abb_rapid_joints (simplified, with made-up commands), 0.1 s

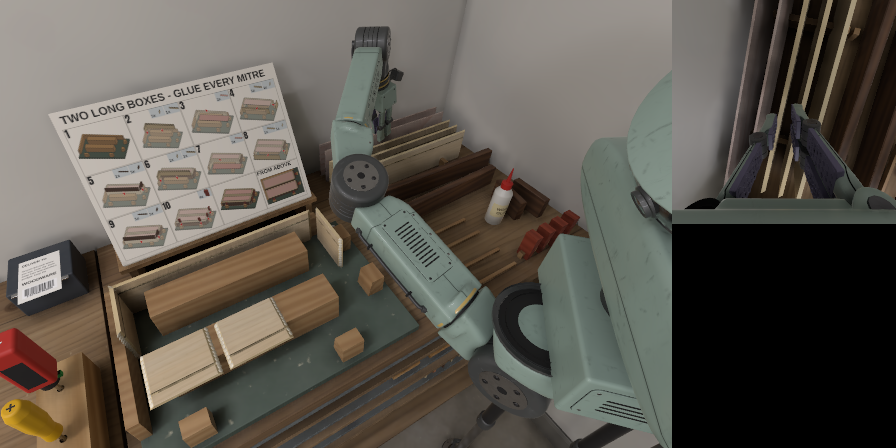R joints 27 107 79 58 75 95 34, 542 -582 149, -9 -23 -97, -84 53 -5, 18. Torso joints 599. Base. Camera 414 300 693, 19 -67 -71, -96 -27 -1
MoveAbsJ [27.0,107.4,79.5,57.6,74.9,94.7,33.9], v10, fine, tool0;
g_MoveTo 17.6;
Set_torso [598.8];
Set_base [0.0,0.0,0.0];

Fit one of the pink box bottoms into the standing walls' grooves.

MoveAbsJ [35.6,106.4,80.7,46.0,77.6,92.8,48.7], v500, fine, tool0;
Set_base [-0.1,-0.1,0.0];
